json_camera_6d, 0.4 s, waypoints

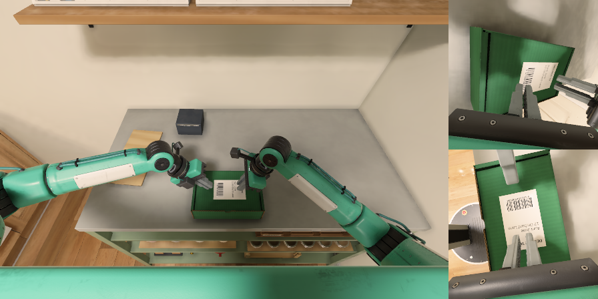R 57 124 700, -39 56 73, 1 -79 61, 10. L -56 123 699, 60 50 63, 80 -37 -47, 4. Base. Head 0 52. Camera 1592, 0 -62 -79
{"right": {"position": [0.057, 0.124, 0.700], "rotation": [-0.921, -0.248, -0.302, 0.013, -0.792, 0.611], "gripper": 0.010}, "left": {"position": [-0.056, 0.123, 0.699], "rotation": [0.000, -0.785, 0.620, 0.802, -0.370, -0.468], "gripper": 0.004}, "base": [0.000, 0.000, 0.000], "head": [-0.001, 0.901]}

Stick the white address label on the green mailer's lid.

{"right": {"position": [0.121, 0.110, 0.656], "rotation": [-0.923, -0.245, -0.296, 0.014, -0.791, 0.611], "gripper": 0.059}, "left": {"position": [-0.122, 0.110, 0.657], "rotation": [-0.002, -0.786, 0.619, 0.806, -0.367, -0.463], "gripper": 0.059}, "base": [0.000, 0.000, 0.000], "head": [-0.002, 0.900]}
